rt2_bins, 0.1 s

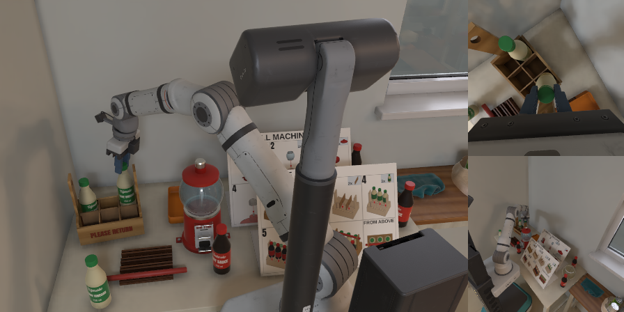R 683 330 205, 15 16 -98, 74 -67 1, 28. Base. Camera -440 413 943, 78 -32 -54, -37 -93 1

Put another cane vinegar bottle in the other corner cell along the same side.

0 128 128 120 128 128 128 255 128 128 128
